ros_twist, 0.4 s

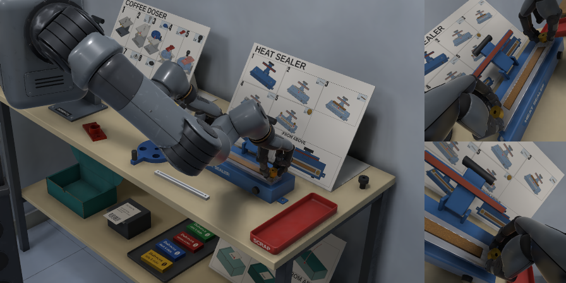R 592 -115 75, -1 -1 -100, 97 23 -1, 16, tips 18 30 123, 25 62 124, 6 62 124, -14 42 56. L 507 100 76, 0 -1 -100, -100 9 -1, 16, tips 15 -31 123, 25 -64 125, 6 -62 124, -13 -42 57. Base. Camera -170 -1378 1001, 37 79 -50, 91 -41 2

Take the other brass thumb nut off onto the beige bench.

right_twist: {linear: {x: -0.001, y: 0.001, z: 0.000}, angular: {x: 0.01, y: 0.00, z: 1.34}}
right_gripper: {position: 0.002}
right_thumb: {thumb_x: 0.000, thumb_y: 0.000, thumb_z: 0.000}
right_index: {index_x: 0.000, index_y: 0.000, index_z: 0.000}
right_middle: {middle_x: 0.000, middle_y: 0.000, middle_z: 0.000}
right_ring: {ring_x: 0.000, ring_y: 0.000, ring_z: 0.000}
left_twist: {linear: {x: 0.000, y: 0.002, z: 0.001}, angular: {x: -0.02, y: 0.00, z: 1.34}}
left_gripper: {position: 0.001}
left_thumb: {thumb_x: 0.000, thumb_y: 0.000, thumb_z: 0.000}
left_index: {index_x: 0.000, index_y: 0.000, index_z: 0.000}
left_middle: {middle_x: 0.000, middle_y: 0.000, middle_z: 0.000}
left_ring: {ring_x: 0.000, ring_y: 0.000, ring_z: 0.000}
cmd_vel: {linear: {x: 0.000, y: 0.000}, angular: {z: -0.002}}
